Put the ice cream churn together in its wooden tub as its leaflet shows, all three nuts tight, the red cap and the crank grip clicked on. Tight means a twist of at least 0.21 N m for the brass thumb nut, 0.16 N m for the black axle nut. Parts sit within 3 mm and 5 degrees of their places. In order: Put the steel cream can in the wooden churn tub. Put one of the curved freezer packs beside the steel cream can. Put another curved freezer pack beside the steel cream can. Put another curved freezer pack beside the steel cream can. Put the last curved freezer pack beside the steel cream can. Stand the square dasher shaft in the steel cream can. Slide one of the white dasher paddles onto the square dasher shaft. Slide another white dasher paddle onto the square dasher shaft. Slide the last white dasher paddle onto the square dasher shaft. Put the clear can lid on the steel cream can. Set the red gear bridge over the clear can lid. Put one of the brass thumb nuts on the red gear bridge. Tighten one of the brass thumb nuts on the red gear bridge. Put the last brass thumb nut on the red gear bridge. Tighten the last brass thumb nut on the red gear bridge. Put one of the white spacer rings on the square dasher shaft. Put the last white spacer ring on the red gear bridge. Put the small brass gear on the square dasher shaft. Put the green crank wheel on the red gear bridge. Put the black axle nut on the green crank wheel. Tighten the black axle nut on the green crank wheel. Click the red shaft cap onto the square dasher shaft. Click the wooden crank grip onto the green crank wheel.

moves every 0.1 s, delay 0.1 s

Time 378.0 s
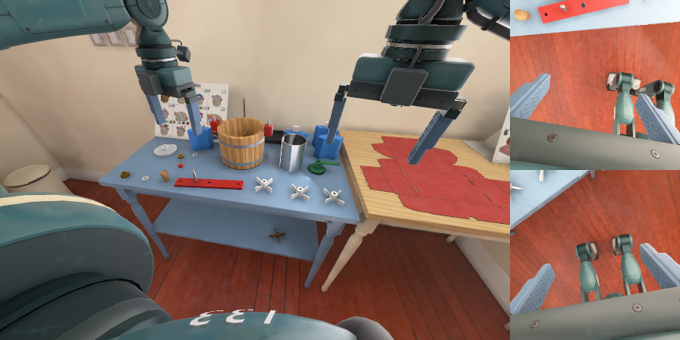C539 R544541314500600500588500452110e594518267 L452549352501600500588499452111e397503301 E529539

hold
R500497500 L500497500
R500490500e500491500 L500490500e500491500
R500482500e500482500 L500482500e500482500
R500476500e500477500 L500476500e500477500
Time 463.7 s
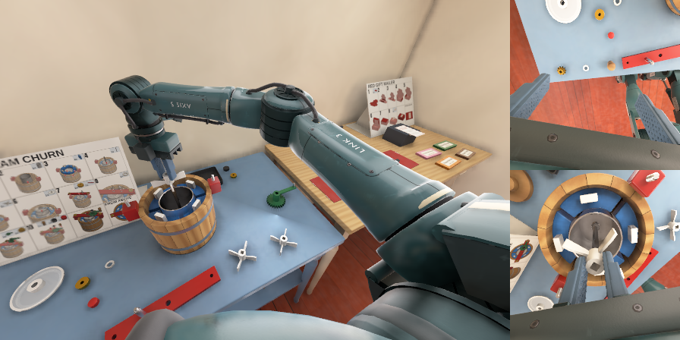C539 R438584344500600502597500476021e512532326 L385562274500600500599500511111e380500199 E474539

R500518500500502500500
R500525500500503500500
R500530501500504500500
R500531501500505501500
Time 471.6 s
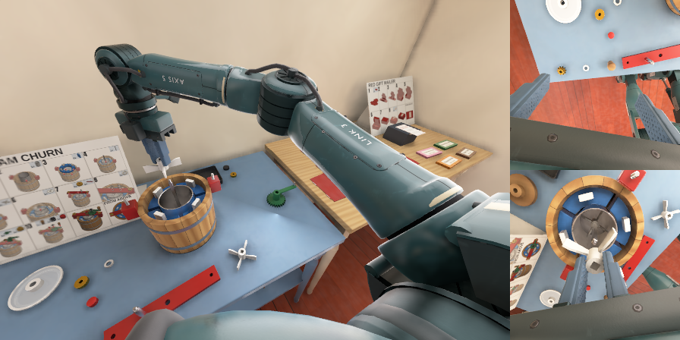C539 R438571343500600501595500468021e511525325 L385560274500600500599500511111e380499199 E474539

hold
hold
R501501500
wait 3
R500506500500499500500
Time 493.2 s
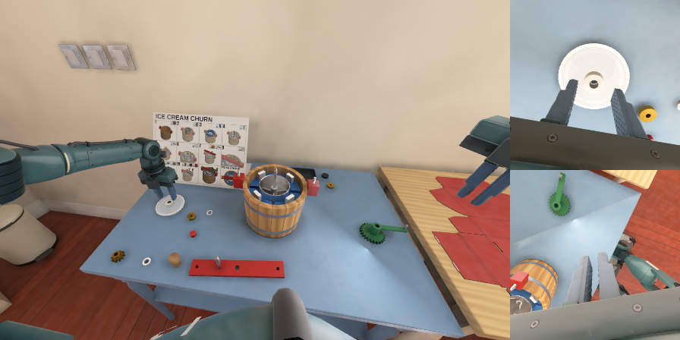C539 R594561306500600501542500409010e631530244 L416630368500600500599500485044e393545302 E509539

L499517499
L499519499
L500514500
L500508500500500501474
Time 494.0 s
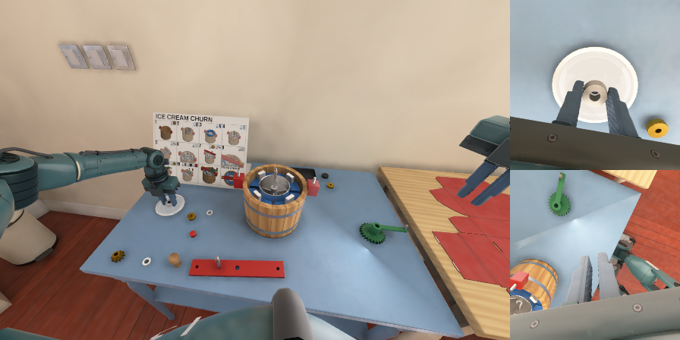C539 R594561306500600501542500409010e631530244 L415638368499600500599501485030e395549303 E509539

hold
L500499500
L502493500
L505483499500501500500
L513469498500503500500
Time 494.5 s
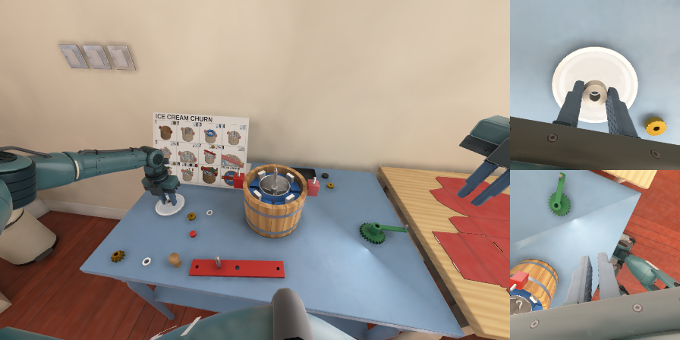C539 R594561306500600500542500409010e631530244 L416636367499600500599501485030e395549303 E509539

L522457498499505499500e497478499
L533452497499509500500e502476501
L541453495500513500500e506477505
L546455495500518500500
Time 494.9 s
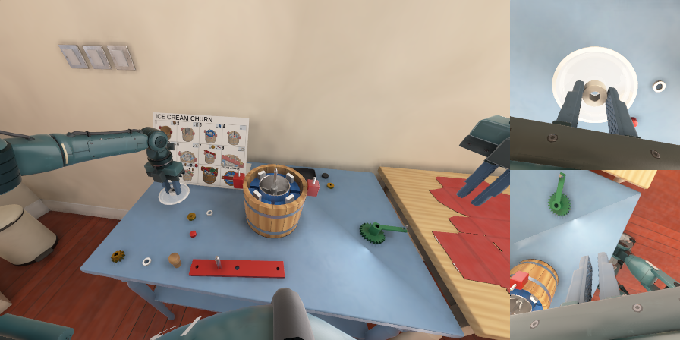C539 R594561306500600500542500409010e631530244 L427618366500600500597501475030e394541302 E509539

L548456495499522500500
L548456495499524500500
L548456494500525500500
L549456494500524500500e523481511
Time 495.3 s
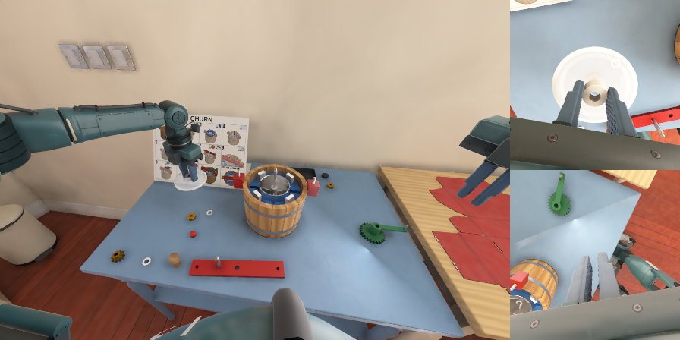C539 R594561306500600500542500409010e630530244 L447599364499600500584501446030e399533306 E509539

L550458495500521500500e528479512
L553463495500517499500e533481513
L555470494500513499500e537484513
L559478494500508500500
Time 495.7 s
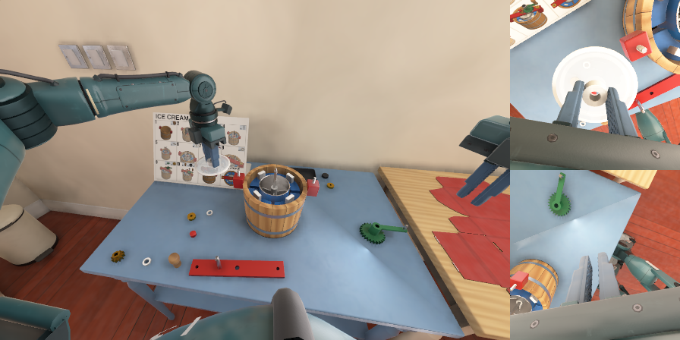C539 R594561306500600500542500409010e630530244 L469582362500600500565500424030e411524311 E509539

L561483494500504500500
L563490494
L561495494e552498508
L555499494e548498504
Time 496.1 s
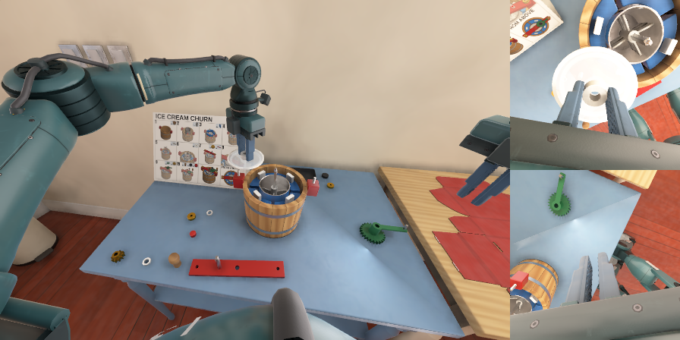C539 R594561306500600500542500409010e631530244 L496576359500600500560500420030e430521316 E509539

L545501495e540500501
L531502497
L518502498
L508501499
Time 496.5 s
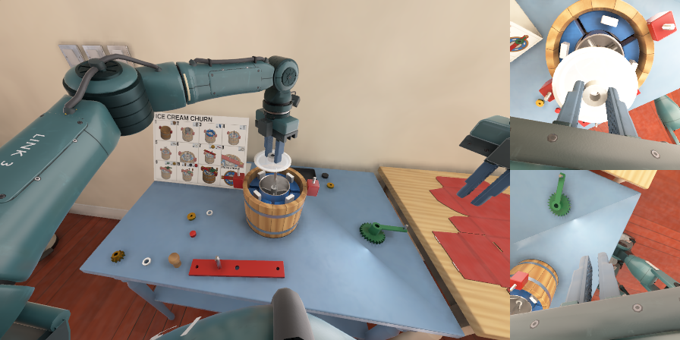C539 R593561306500600500542500409010e630530244 L513576357500600500560500420030e448521317 E509539

hold
hold
hold
L500502501
L501504502500500501500
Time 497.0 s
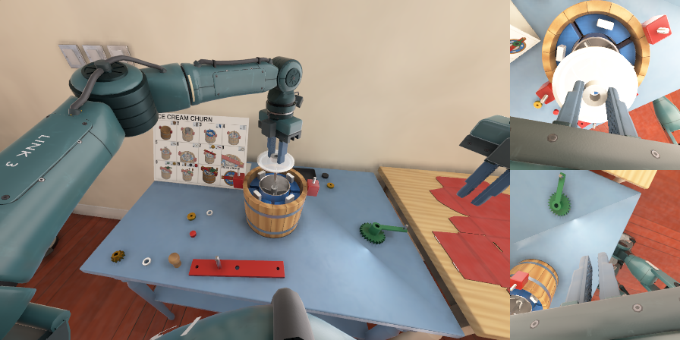C539 R594561306500600501542500409010e630530244 L514576357500600500560500420030e449522317 E509539

L502507502
L503508502500500501500
L502509501
L501509500
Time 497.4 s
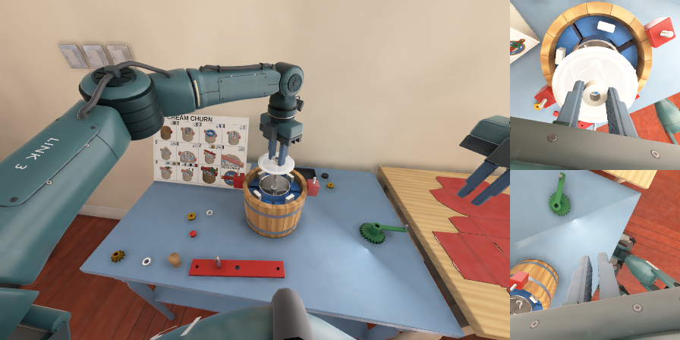C539 R594561306500600501542500409010e630530244 L515580358499600500560501420030e451523317 E509539

L500509500
L500510500
L500513500
L500517500
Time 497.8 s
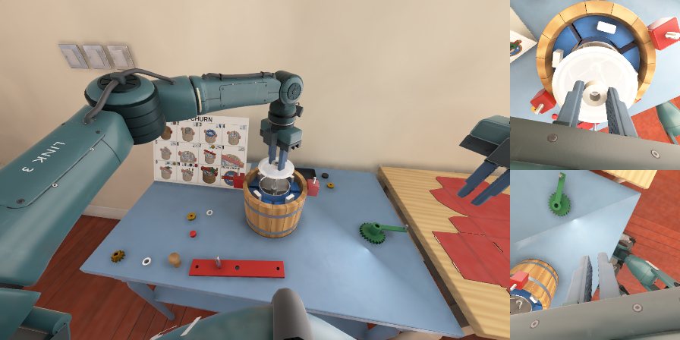C539 R594561306500600501542500409010e630530244 L515584358499600500560501420030e451525318 E509539

L500524500
L500530500e501512502
L499529500e501511502
L500523500e500510501
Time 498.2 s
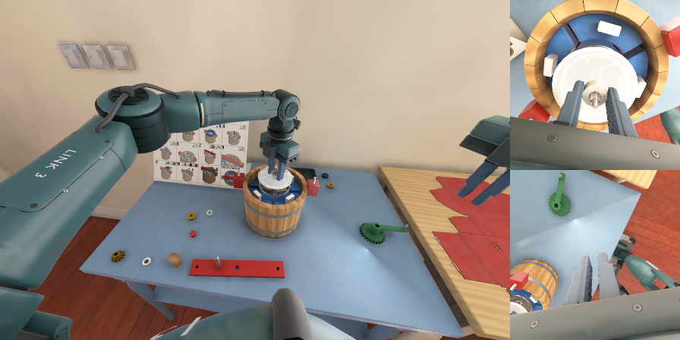C539 R594561306500600500542500409010e630530244 L515595358499600500560501420030e451530319 E509539

L500515500
L500508500
L500503500
hold
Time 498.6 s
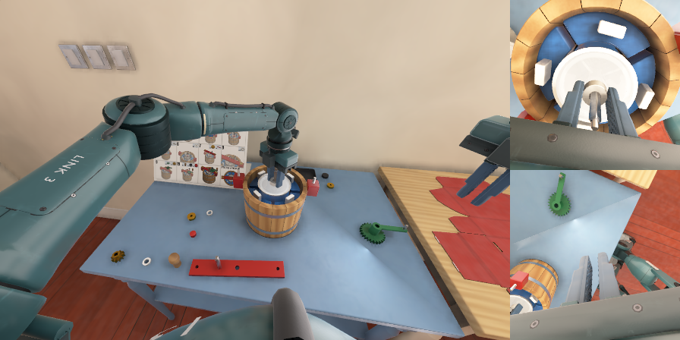C539 R594561306500600501542500409010e630530244 L515600358499600500560501420030e451533319 E509539

hold
L500501500500500500514
L500501500500500500511
L500500500
hold
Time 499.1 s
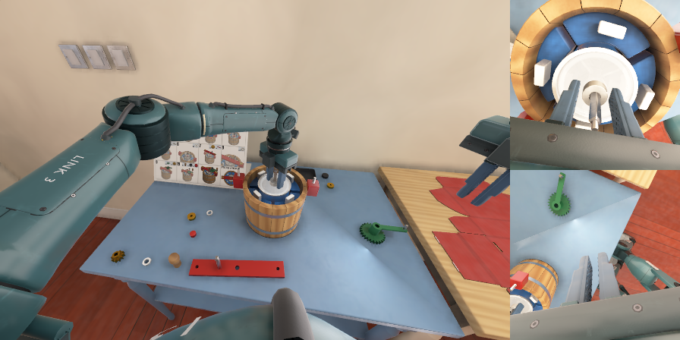C539 R594561306500600500542500409010e631530244 L515601358499600500560501420041e451534319 E509539

L500495500
L500489500
L498477499
L493464497
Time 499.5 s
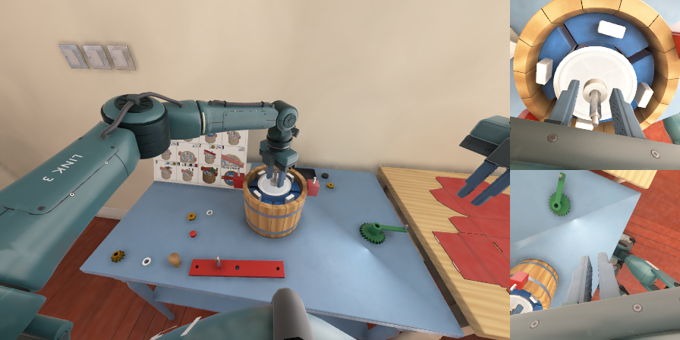C539 R594561306500600500542500409010e631530244 L515599358499600500560501420041e451533319 E509539

L484461494500499500494e482476498
L473469491500498500500
L465483489499497500500
L462495488499497500500
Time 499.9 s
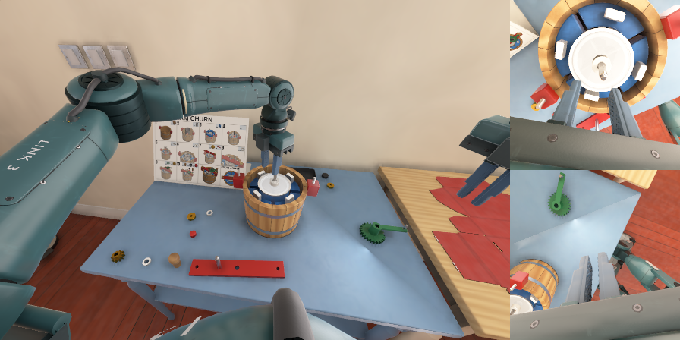C539 R593561306500600501542500409010e630530244 L508584355499600501561501421034e443524318 E509539

L467502489
L477505492500499501500
L487504496
L495502498
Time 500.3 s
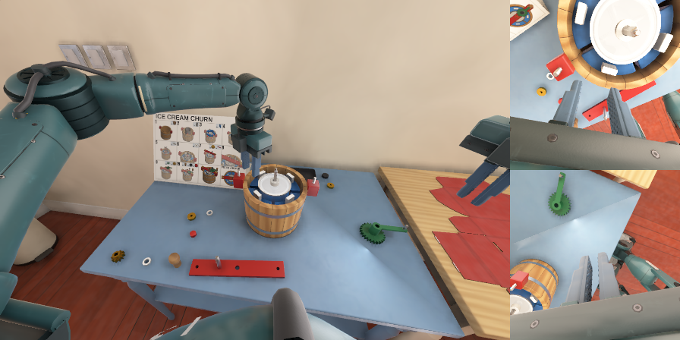C539 R594561306500600501542500409010e631530244 L495584351499600501564501423035e428523316 E509539

hold
hold
hold
B500500503
B500498512
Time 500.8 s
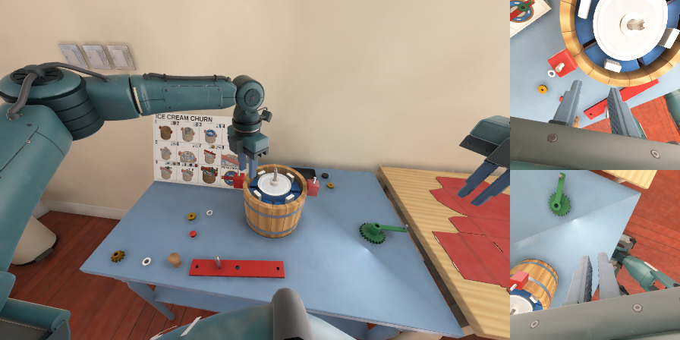C539 R594561306500600501542500409010e631530244 L494584351499600500564501423035e427523316 E509539

B499496525
B498495538
B498494550
B498492560
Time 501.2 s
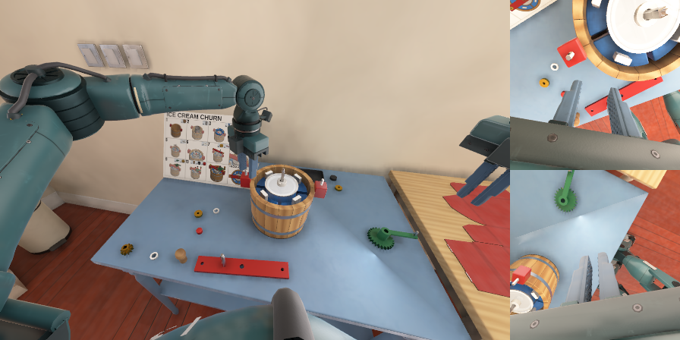C539 R593561306500600500542500409010e630530244 L494584351499600500564501423035e427523316 E509539

B498490568
B498490573
B498490576
B498489577
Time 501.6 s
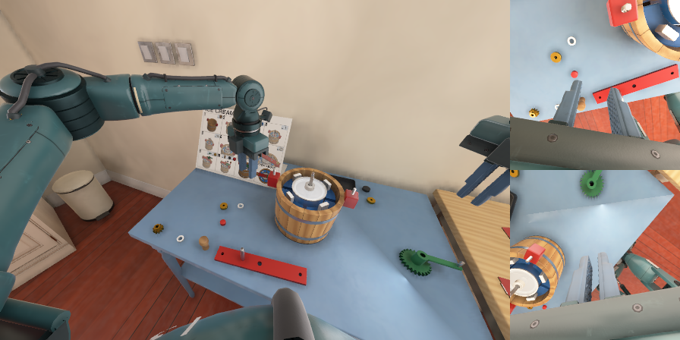C539 R593561306500600500542500409010e630530244 L494584351499600500564501423035e427523316 E509539

B498489576
B498490571
B498492565
B498493556
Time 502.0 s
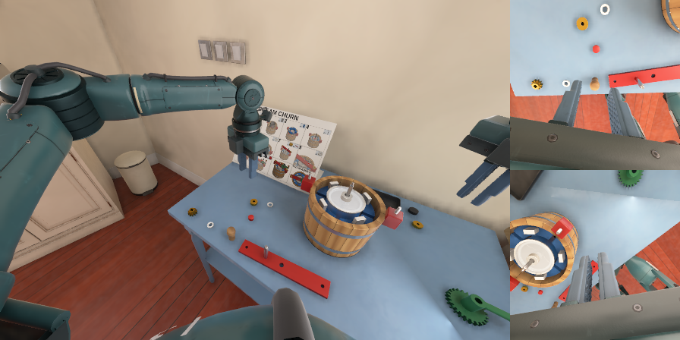C539 R593561306500600500542500409010e630530244 L494584351499600500564501423035e427523316 E509539

B498494546
B499495534
B499497521
hold
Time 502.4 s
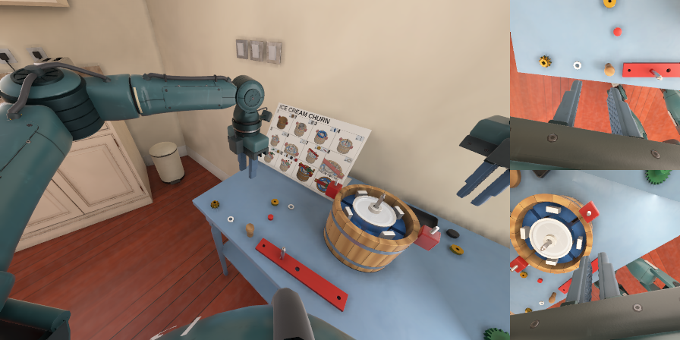C539 R594561306500600500542500409010e631530244 L494584351499600500564501423035e427523316 E509539

hold
hold
hold
hold
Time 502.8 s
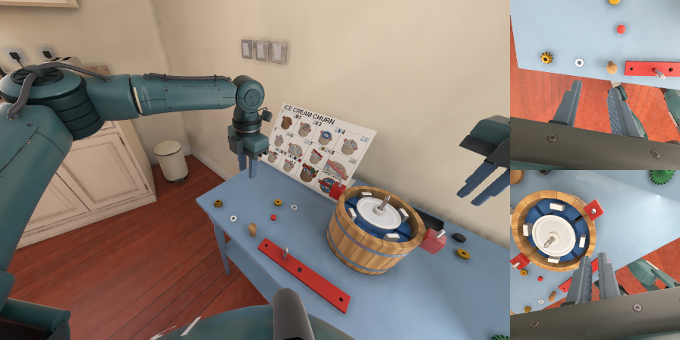C539 R594561306500600500542500409010e630530244 L494584351499600500564501423035e427523316 E509539

R499501500500499500540 L498499499
R492506500500494500540 L491497497500499500500
R482513501500487500540 L481493494500497500500
R468523502500477500539 L464487489500495500500
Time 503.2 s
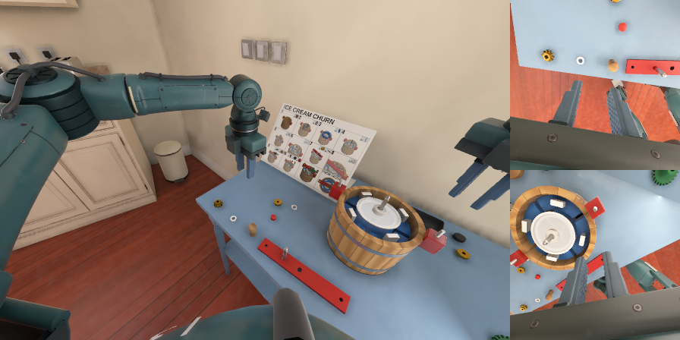C539 R591563306500600501547500412026e630530244 L491583350499600500564501424035e425523316 E509539

R456532502500468500500 L451482484500494499500
R449536502500463500500 L444480482500494499500e448491474
R448537502500462500500 L443479481499493500500
R450539502500462500500e484507536 L443479481499493500500
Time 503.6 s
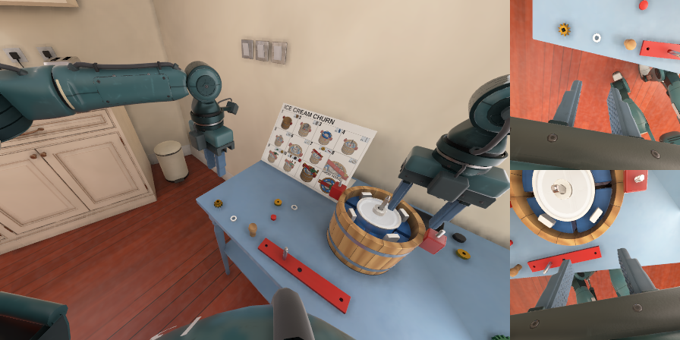C539 R572576306500600500583500444060e628532253 L470575343500600501571501429035e407520308 E509539

R451541502500462500500e480509538 L442479481500493500500
R455543502500462500500e479514536 L443479481500493500500
R459546501500461500500e477519534 L445480481499493500500
R464550502500462501500 L452483484499494500500
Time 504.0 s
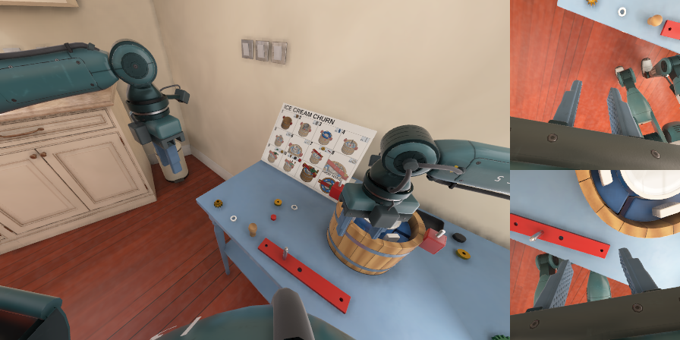C539 R552594307501600500600499497060e620537270 L446566335500600501578500437035e387520293 E509539

R467554502500462501500 L461486487499495501500
R470556502500463500500 L474490491499497501500
R473554502500464500500 L484494495
R477547502500468500500e477519517 L492497498500499500500
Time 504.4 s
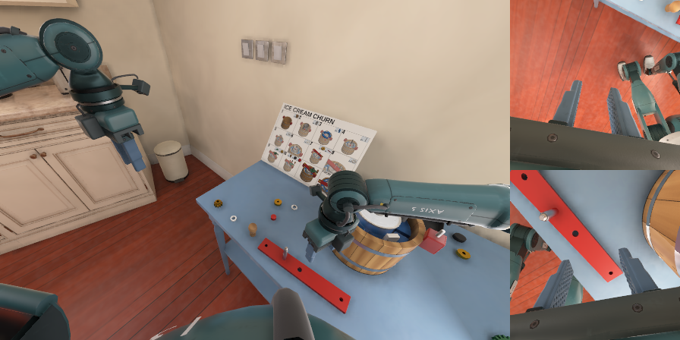C539 R538617307501600499586500551060e609548281 L432561330500600500582500442035e378524281 E509539

R482539502501474500500
R487527501501482501500
R492516501500490501500
R497507501500496500500
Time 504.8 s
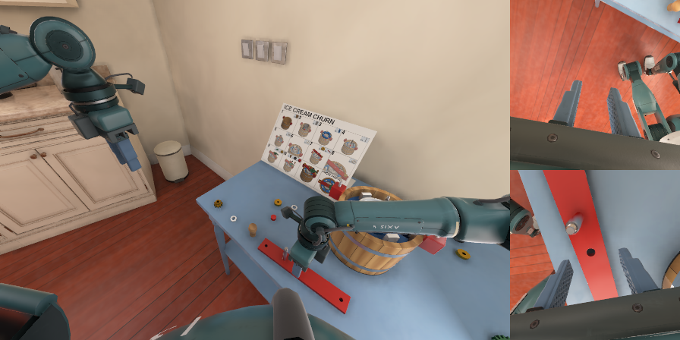C539 R530633307500600500563500577060e600555287 L430561330500600500582500443035e377525280 E509539

hold
hold
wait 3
R500499500
hold
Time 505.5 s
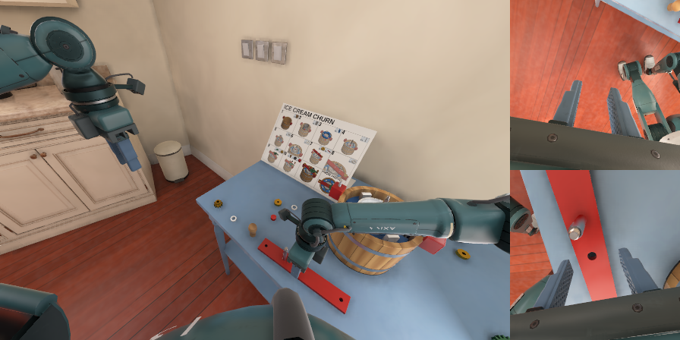C539 R530634308500600500562500578060e599556288 L430561330500600500582500443035e377525280 E509539

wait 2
R500501500500499500500
R499502499
R498505499
R498508498
